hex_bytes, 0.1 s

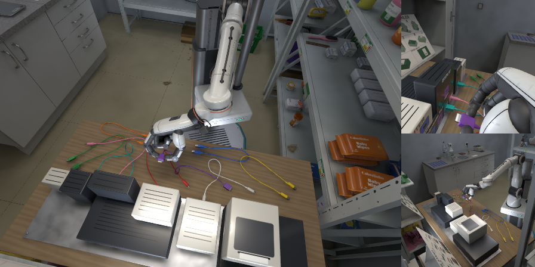R -107 654 333, -21 86 -46, -97 -11 23, 4, tips 24 49 154, 27 84 156, 9 64 89, -14 61 79, -31 59 72. Base. Camera 810, 5 82 57, 100 -5 0

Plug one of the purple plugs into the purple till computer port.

7978968E97F57C280BFFF800800800800800800800800800800800800800800800800800800
